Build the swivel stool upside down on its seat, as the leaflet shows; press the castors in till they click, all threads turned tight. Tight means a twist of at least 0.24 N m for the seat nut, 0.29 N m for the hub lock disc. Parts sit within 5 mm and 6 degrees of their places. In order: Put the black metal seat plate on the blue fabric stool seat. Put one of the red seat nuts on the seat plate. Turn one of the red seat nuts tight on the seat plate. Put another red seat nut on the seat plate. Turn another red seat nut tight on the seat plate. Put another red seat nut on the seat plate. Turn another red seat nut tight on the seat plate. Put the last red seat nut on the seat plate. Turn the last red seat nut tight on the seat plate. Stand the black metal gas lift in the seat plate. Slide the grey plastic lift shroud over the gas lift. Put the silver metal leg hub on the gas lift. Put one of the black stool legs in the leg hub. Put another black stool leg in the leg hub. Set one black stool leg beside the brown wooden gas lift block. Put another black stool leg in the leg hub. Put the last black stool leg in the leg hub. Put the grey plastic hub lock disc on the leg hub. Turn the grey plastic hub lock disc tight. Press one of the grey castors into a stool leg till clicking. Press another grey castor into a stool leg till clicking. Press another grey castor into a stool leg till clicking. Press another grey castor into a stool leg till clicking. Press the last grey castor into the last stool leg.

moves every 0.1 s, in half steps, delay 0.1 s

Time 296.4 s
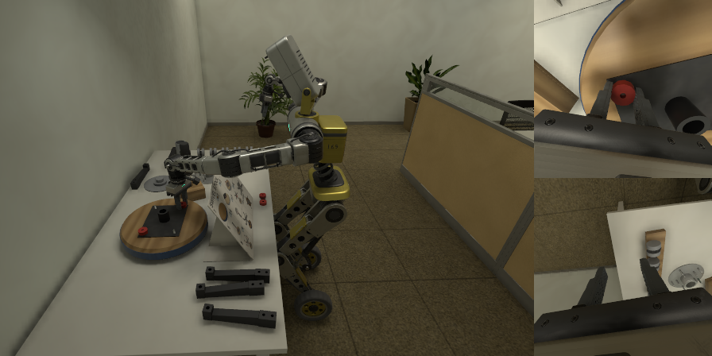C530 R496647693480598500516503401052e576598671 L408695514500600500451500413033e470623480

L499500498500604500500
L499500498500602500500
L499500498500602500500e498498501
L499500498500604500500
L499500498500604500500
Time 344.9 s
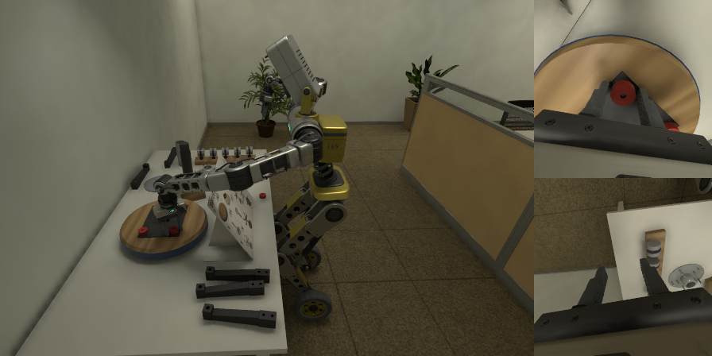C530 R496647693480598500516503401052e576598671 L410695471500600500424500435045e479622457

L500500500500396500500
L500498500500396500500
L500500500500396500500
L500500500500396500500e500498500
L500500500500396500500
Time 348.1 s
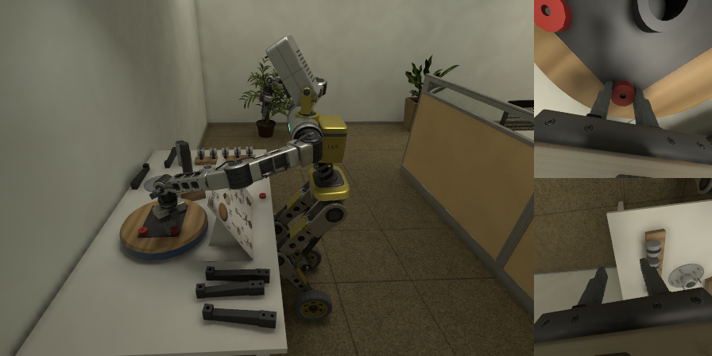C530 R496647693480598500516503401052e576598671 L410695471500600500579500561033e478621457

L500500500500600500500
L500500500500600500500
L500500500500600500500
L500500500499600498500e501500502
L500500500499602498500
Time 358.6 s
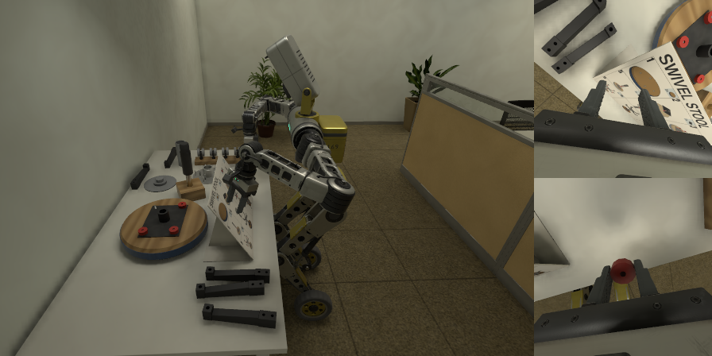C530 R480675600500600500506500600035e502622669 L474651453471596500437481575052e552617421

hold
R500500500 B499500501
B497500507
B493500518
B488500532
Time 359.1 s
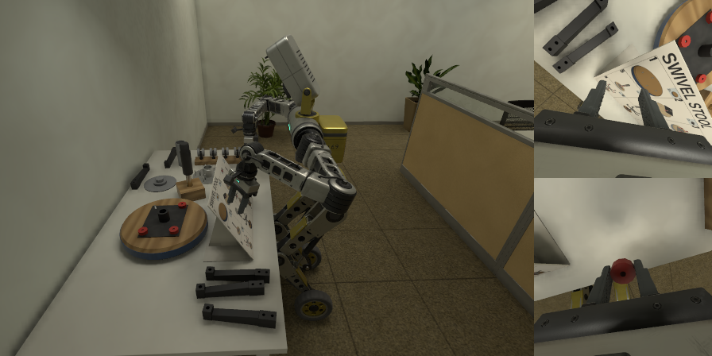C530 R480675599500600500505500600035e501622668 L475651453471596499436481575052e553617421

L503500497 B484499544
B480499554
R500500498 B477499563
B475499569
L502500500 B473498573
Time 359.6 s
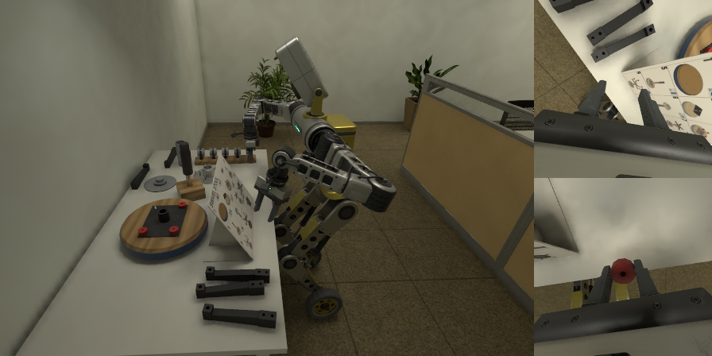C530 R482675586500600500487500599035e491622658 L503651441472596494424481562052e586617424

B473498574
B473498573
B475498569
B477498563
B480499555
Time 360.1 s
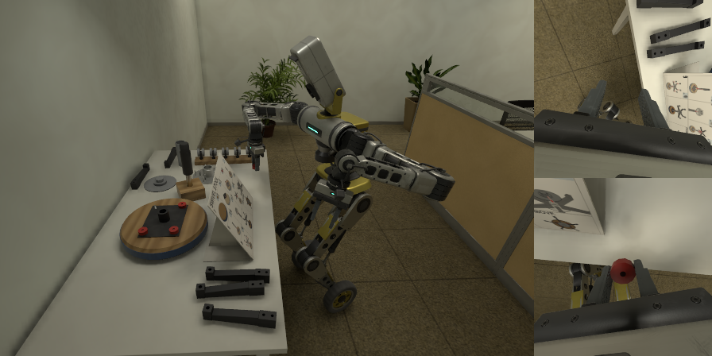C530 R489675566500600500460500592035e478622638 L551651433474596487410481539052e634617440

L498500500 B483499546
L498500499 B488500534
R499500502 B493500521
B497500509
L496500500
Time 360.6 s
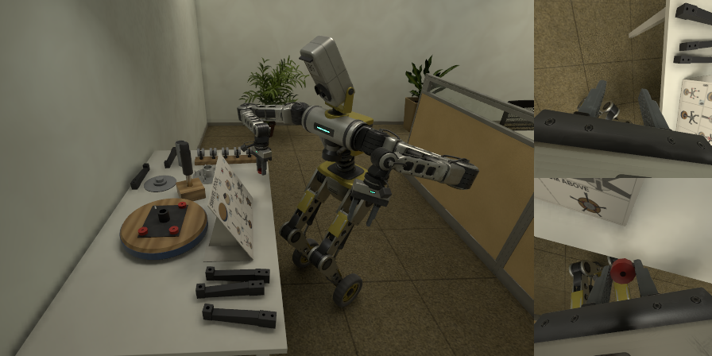C530 R496675557500600500447500585035e474622625 L577651434477596483405481524052e659617454

hold
hold
hold
hold
B501500503
B503500512
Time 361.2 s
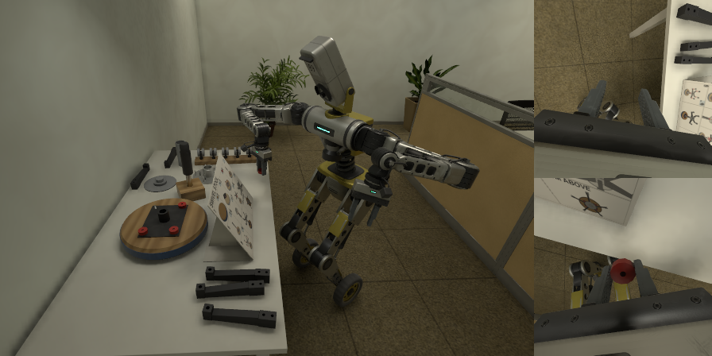C530 R496675557500600500446500584035e474622625 L577651435477596483405481524052e659617454

B507500525
B510500538
R499500497 L501500498 B513501550
L503500499 B516501559
R501500498 B518501566
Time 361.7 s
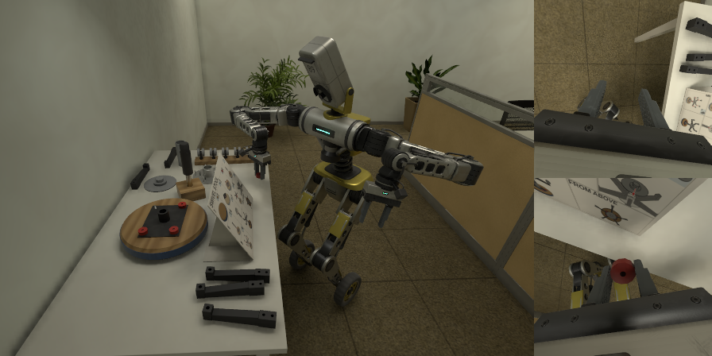C530 R494675544500600500437500578035e464622610 L588651432479596480403481513052e667617460

B519501571
B520501574
L502500501 B520501574
B519501571
B518502566
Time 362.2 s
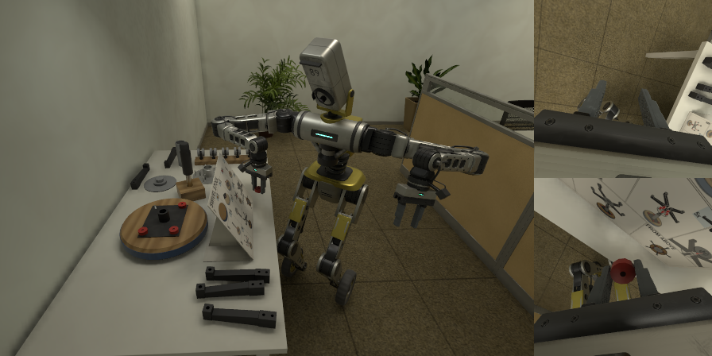C530 R494675513500600500419500558035e447622568 L615651430485596476403481487052e683617479

B516501559
B513501549
L497500500 B510500538
B507500527
B504500514
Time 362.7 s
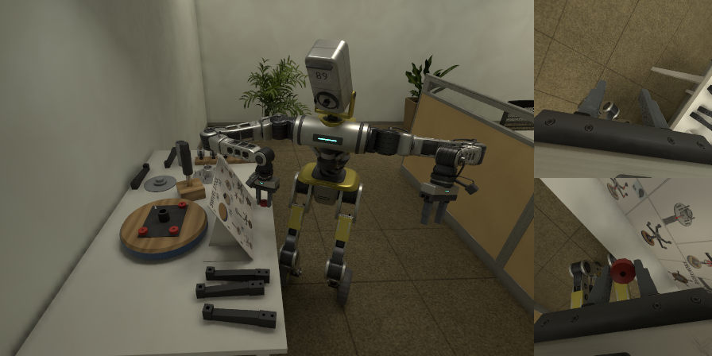C530 R500675489500600500408500540035e443622533 L636651434490596473408481467052e692617496

R499500503
L500500500
hold
hold
R497492499500498500500
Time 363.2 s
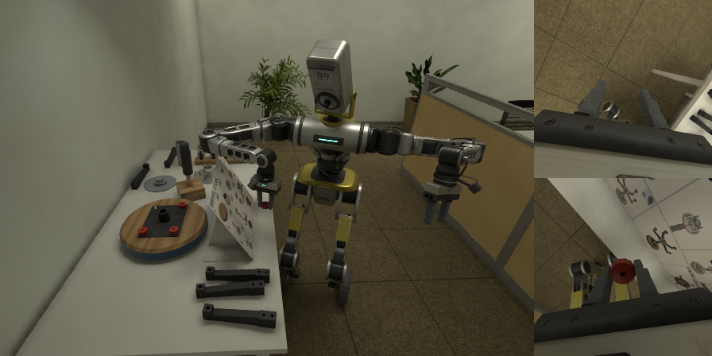C530 R501675487500600500407500538035e443622530 L638651434491596473408481464052e693617498

R484456501500484500500
R468420502500470500500
R454406507500462500500
R443410509500462500500
R431424515500462500500
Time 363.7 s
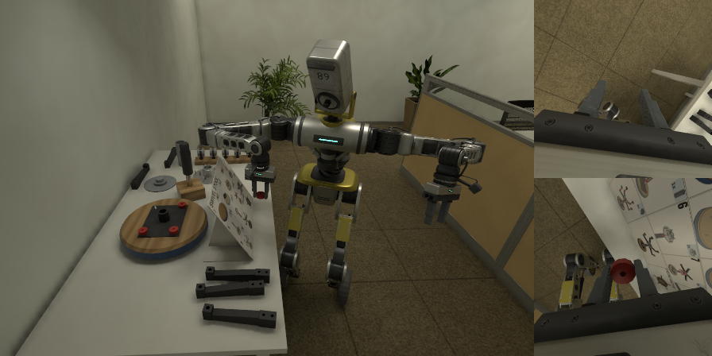C530 R495660487500600500402500519035e441616535 L638651434491596473408481464052e693617498

R418438518501462502500
R409448522501462502500
R404458526501462502500
R402466527500462500500
R401470528500462500500
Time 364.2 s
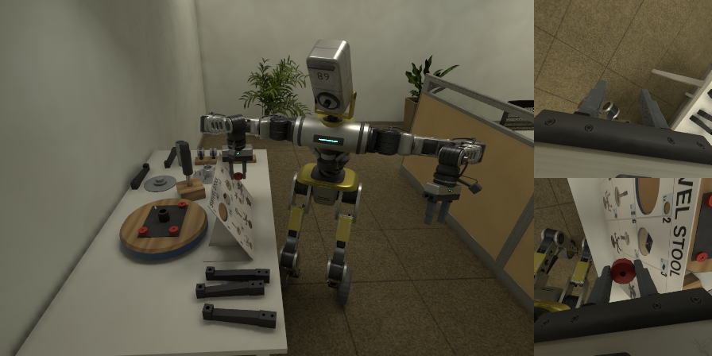C530 R472643492500600500401500484035e440612553 L638651434491596473408481464052e693617498

R399476529501462502500
R398482527501460502500
R397488526501460502500
R395498527499462503500
R396510524499462503500
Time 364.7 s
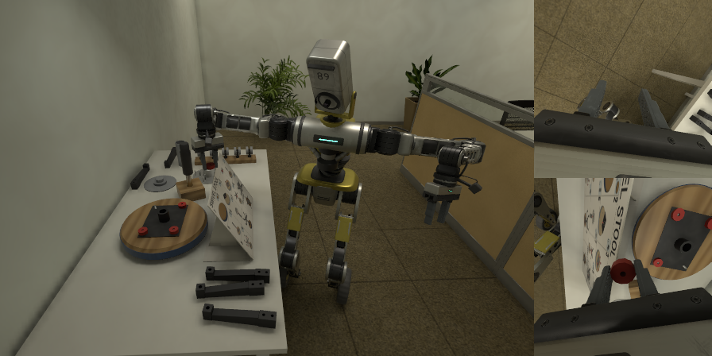C530 R444637500501600500414501450035e442612566 L638651434491596473409481464052e693617498

R396518521501460502500
R398530520501460502500
R401542518501462502500
R405552516499462503500
R410560512499462503500
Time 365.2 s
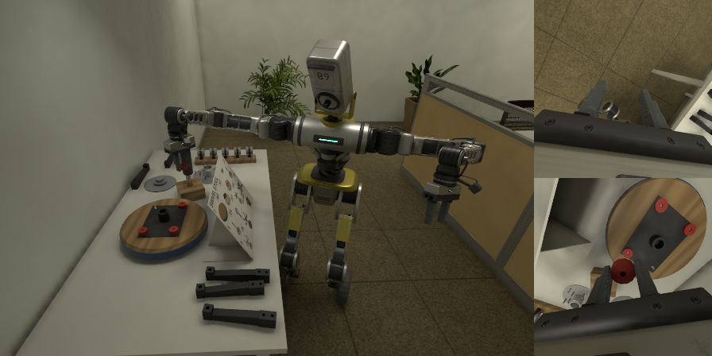C530 R416643506501600500437501422035e443612568 L638651434491596473409481464052e693617498

R415568509501462502500
R420574506501460502500
R420576506499460503500
R422576506498462501500
R425572507499464503500e492512441 Le502500499
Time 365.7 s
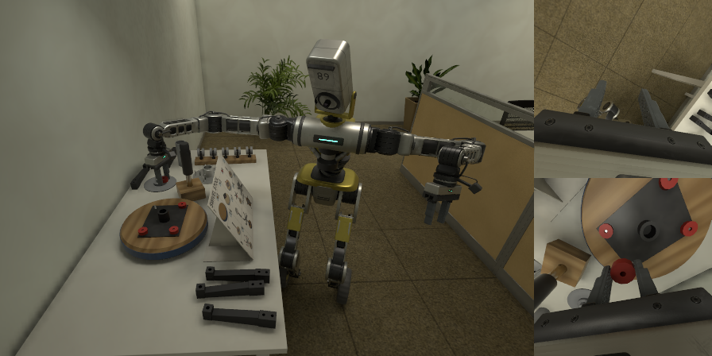C530 R392661510501600500469500405035e442614562 L638651434491596473409481464052e693617498

R428568504501464502500e492510423
R452546501499476503500e495514438
R479518497499490503500e498506472
Re499500491
hold
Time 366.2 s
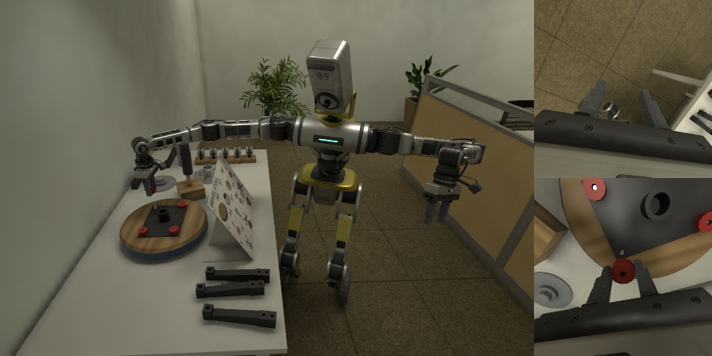C530 R378675511500600500492500400035e440617547 L638651434491596473408481464052e693617497

hold
hold
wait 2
R502502499
hold
R500500500
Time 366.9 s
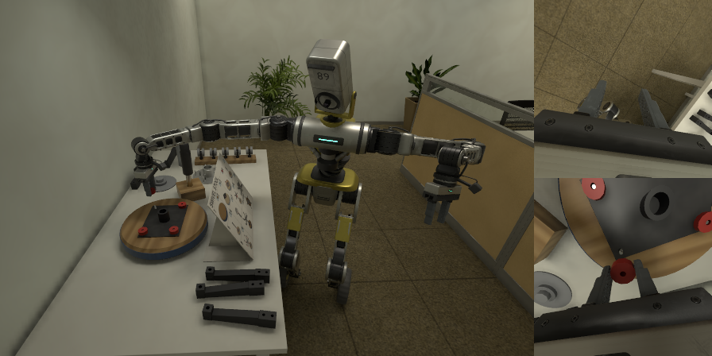C530 R378675511500600500493500400035e440618547 L638651434491596473408481464052e693617497

hold
hold
R501522502
R501544504
R499546506
R499538503
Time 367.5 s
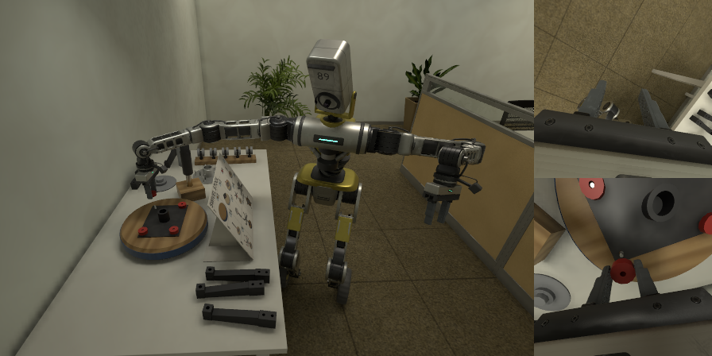C530 R378680511500600500492500400035e440619547 L638651434491596473408481464052e693617497

R500532500501500502500
R500528500
R500524500
R500518500
R500514500
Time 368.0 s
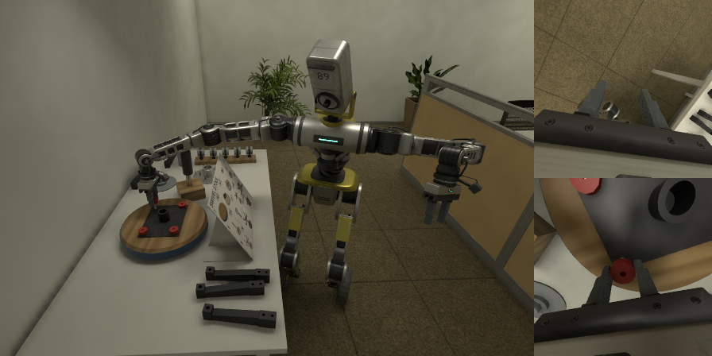C530 R378689512499600500493500400035e441622546 L638651434491596473408481464052e693617497

R500510500
R500510500
R500512500
R500508500
hold
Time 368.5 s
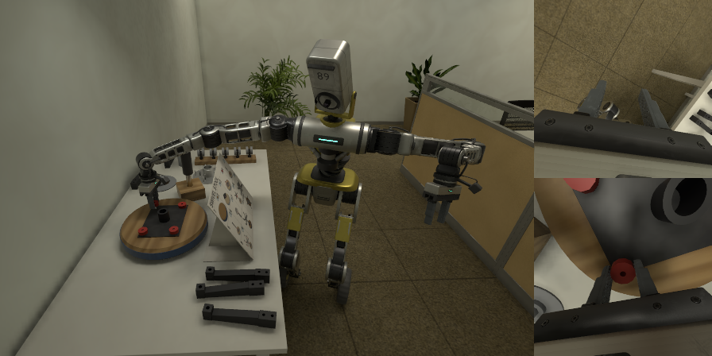C530 R378692512499600500492500400035e441624545 L638651434491596473408481464052e693617497

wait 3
R498498501
hold
hold
R500506500
R500512500500508500500
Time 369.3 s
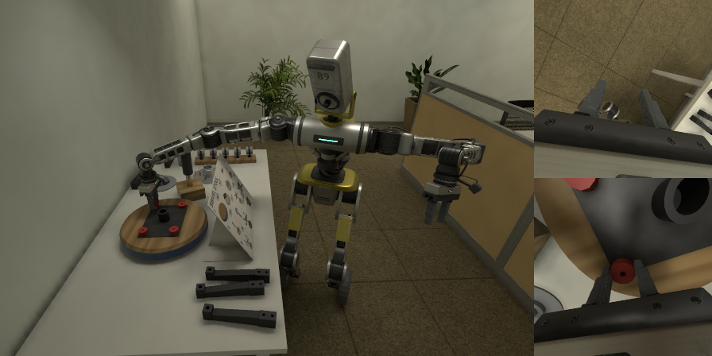C530 R378692512499600500492500400035e441624545 L638651434491596473408481464052e693617497

R500508500500544500500
R500502500500584500500
R500502500500602500500
R500502500500604500500
R500502500500606500500
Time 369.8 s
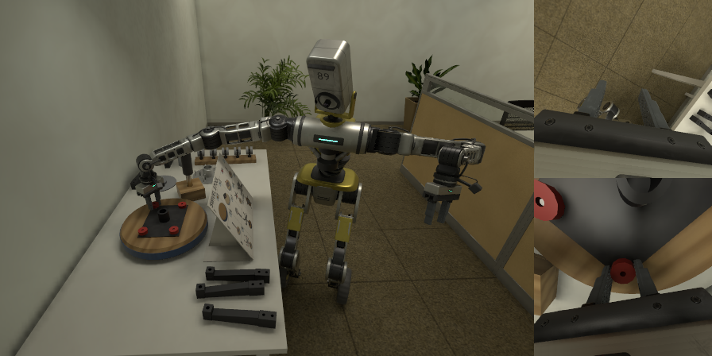C530 R378694512500600500443500418035e441624544 L638651434491596473408481464052e693617497

R499502498500606500500
R499502498500606500500
R499502498498604501500
R500502500498604501500
R500502500500606500500
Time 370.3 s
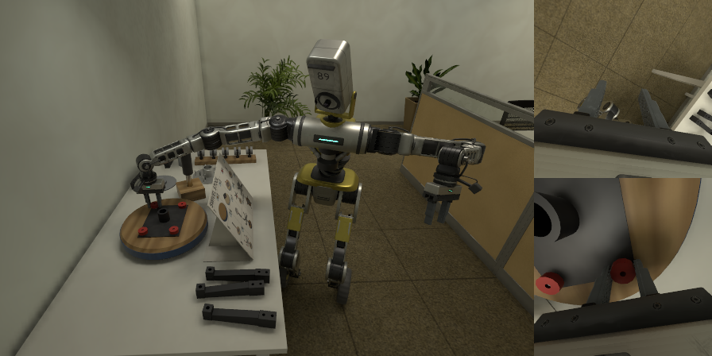C530 R378694512500600500400500503035e441625543 L638651434491596473408481464052e693617497

R499502498500606500500
R499502498500606500500
R499502498500606500500
R499502498500606500500
R499502498500604500500
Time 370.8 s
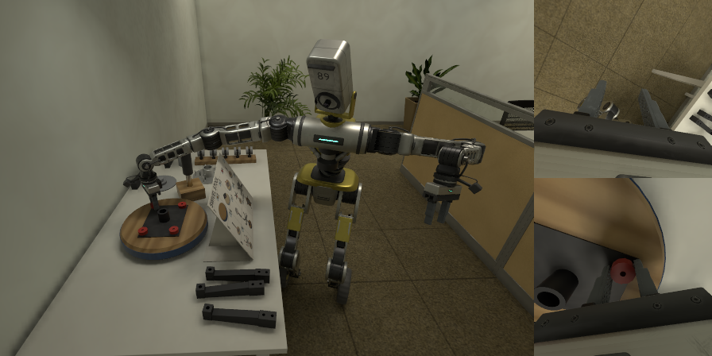C530 R378694512500600500449500586035e441625543 L638651434491596473408481464052e693617497

R499502498500604500500
R499502498500606500500
R499502498500606500500
R499502498500606500500
R499502498500606500500
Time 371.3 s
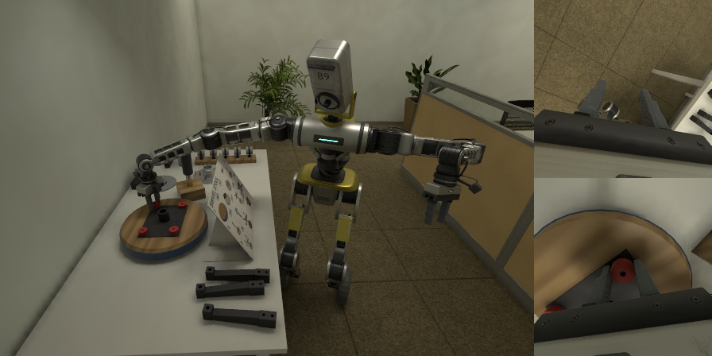C530 R378694512500600500544500590035e441625543 L638651434491596473409481464052e693617497

R499502498500604500500
R499502498500604500500
R499502498500606500500
R499502498500606500500
R499502498500606500500
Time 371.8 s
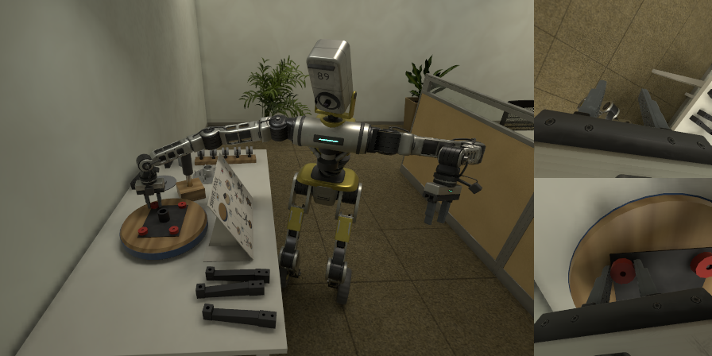C530 R378694512500600500599500512035e441625544 L638651434491596473409481464052e693617497

R499502498500598500500
R499502498500560500500
R499502498500522500500
hold
hold
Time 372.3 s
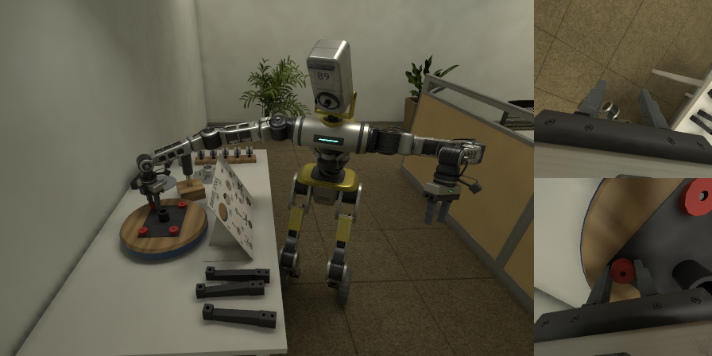C530 R378694512500600500585500447035e441625544 L638651434491596473409481464052e693617497

R499502498500498500510
hold
hold
hold
R500498500500492500500
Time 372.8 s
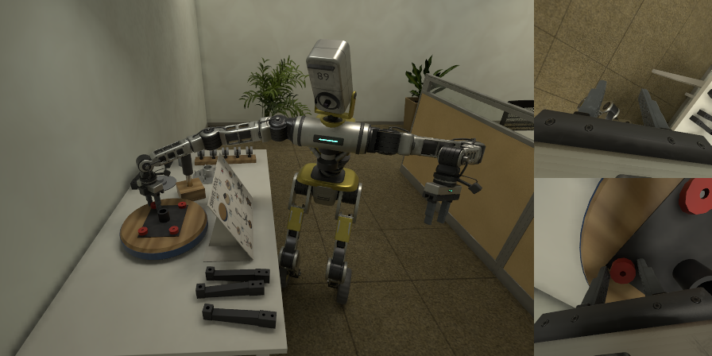C530 R378694512500600500585500447045e441625543 L638651434491596473408481464052e693617497

R500498500500456500500e498492501
R500500500500416500500
R501500502500396500500
R501500502500394500500
R499500503500394500500
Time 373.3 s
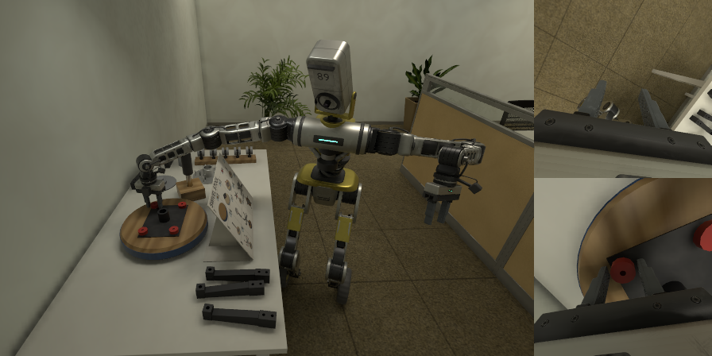C530 R378694512500600500600500498045e441624544 L638651434491596473409481464052e693618497

R498500501500394500500
R500500500500394500500
R500500500500394500500
R500500500500394500500
R499500498500394500500
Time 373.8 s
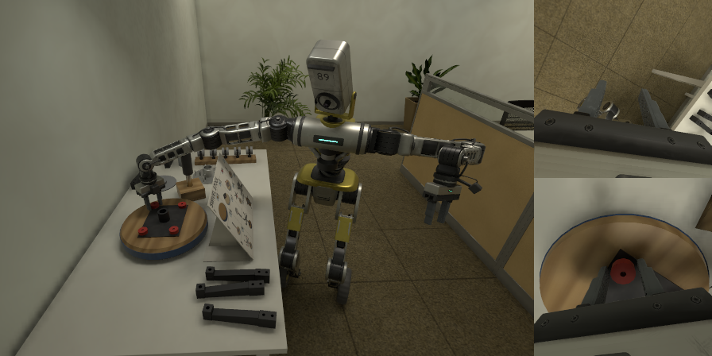C530 R378694512500600500556500583045e441624544 L638651434491596473408481464052e693618497

R499500498501394502500
R500500500500394500500
R501500502500394500500
R502500499500394500500
R500500500500394500500
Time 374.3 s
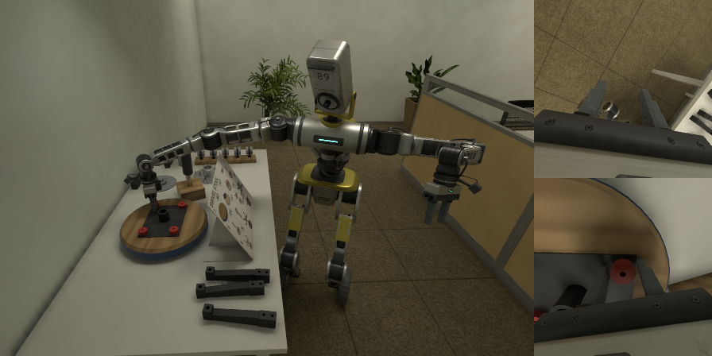C530 R378694512500600500460500592045e441625543 L638651434491596473408481464052e693618497

R500500500500394500500
R500500500500394500500
R500500500500394500500
R500500500500394500500
R498500501500394500500
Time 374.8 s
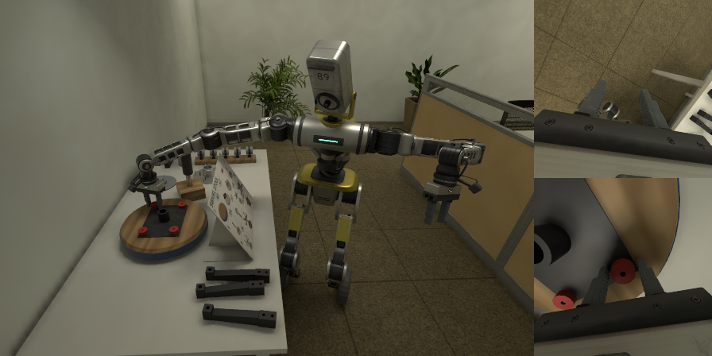C530 R378694512500600500401500515045e441625544 L638651434491596473408481464052e693618497

R498500501500394500500
R500500500500394500500
R502500499500392500500
R500500500500394500500
R500500500500394500500
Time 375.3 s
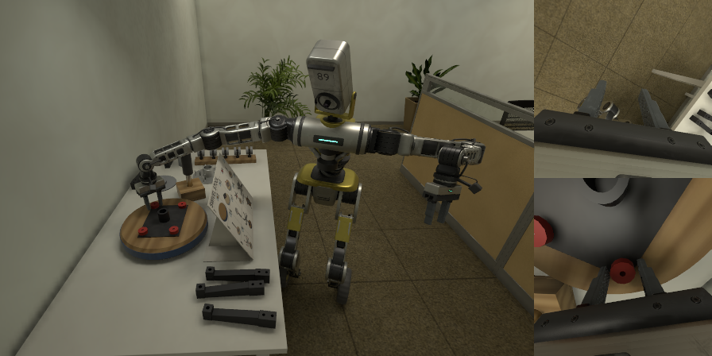C530 R378694512500600500435500424045e441625544 L638651434491596473408481464052e693618497

R500500500502402499500
R500500500500438500500
R500500500500478500500
hold
hold
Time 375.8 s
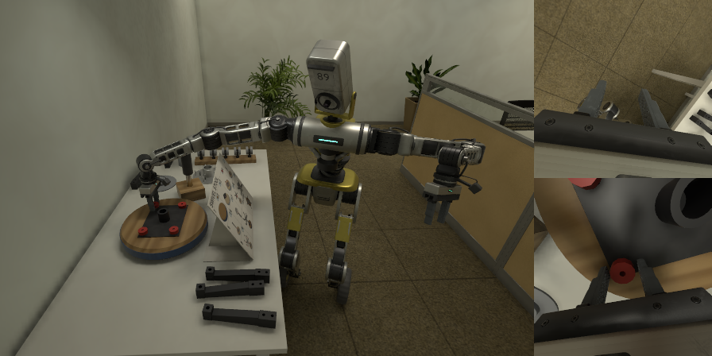C530 R378694512500600500497500400045e441625544 L638651434491596473408481464052e693618497

R500500500500500500495
hold
R500500500500500500495
hold
R500500500500500500495
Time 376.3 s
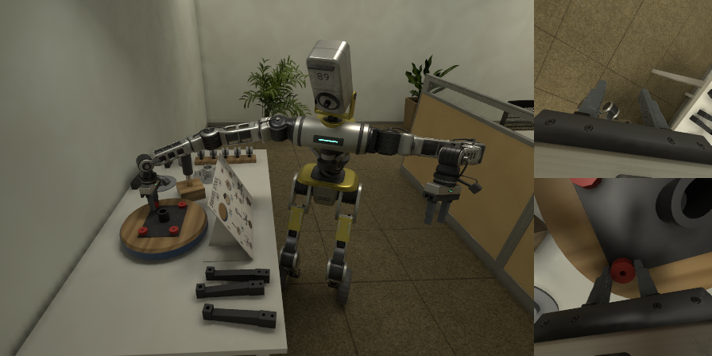C530 R378694512500600500497500400035e441625544 L638651434491596473408481464052e693618497

hold
R500500500500508500495
R500500500500546500500
R500500500500586500500
R500500500500602500500
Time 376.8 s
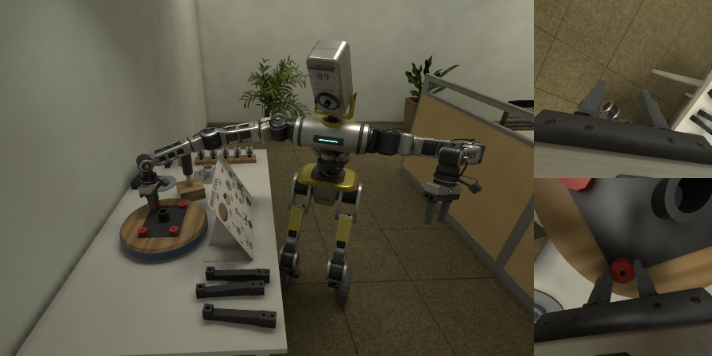C530 R378694512500600500482500402033e441625544 L638651434491596473408481464052e693618497

R500500500500606500500e501492497
R500500500500606500500
R499500498500606500500
R499500498500606500500
R499500498500608500500
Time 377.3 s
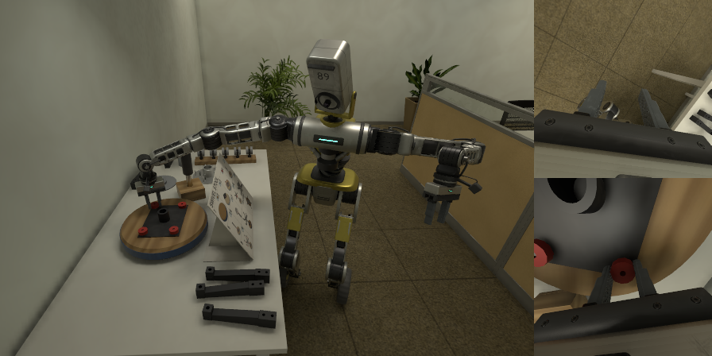C530 R378694512500600500408500461033e441624543 L638651434491596473408481464052e693617497

R499500498500608500500
R499500498500606500500
R499500498500606500500
R499500498500606500500
R499500498500606500500
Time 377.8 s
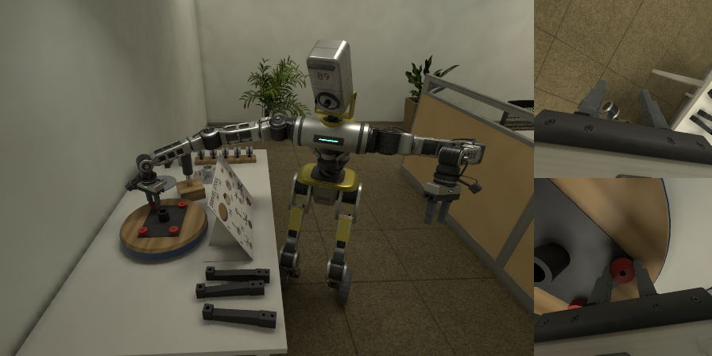C530 R378694512501600500418500557033e441625543 L638651434491596473408481464052e693617497

R499500498501608502500
R497500499501608502500
R497500499500606500500
R497500499501606502500
R497500499501606502500
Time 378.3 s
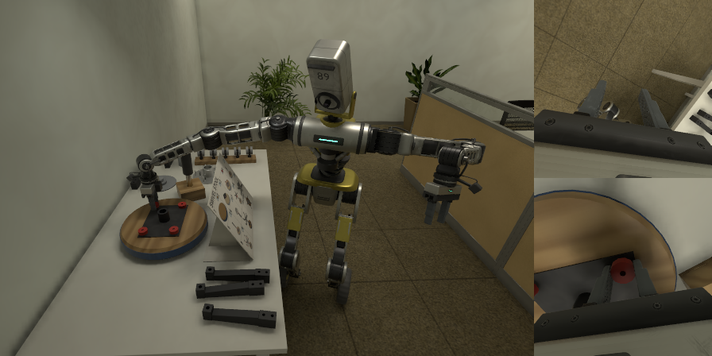C530 R378694512501600500505500600033e441625543 L638651434491596473409481464052e693617497

R497500499500606500500
R497500499500608500500
R497500499501608502500
R498500501501606502500
R498500501500606500500
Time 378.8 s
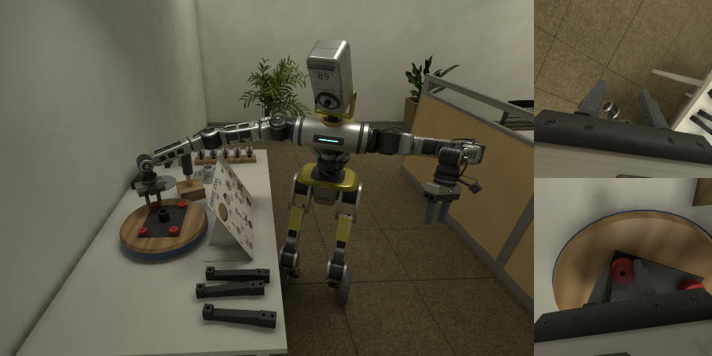C530 R378694512500600500587500549033e441625544 L638651434491596473409481464052e693617497

R498500501500606500500
R498500501500608500500
R498500501500600500500
R500500500500562500500
R500500500500522500500
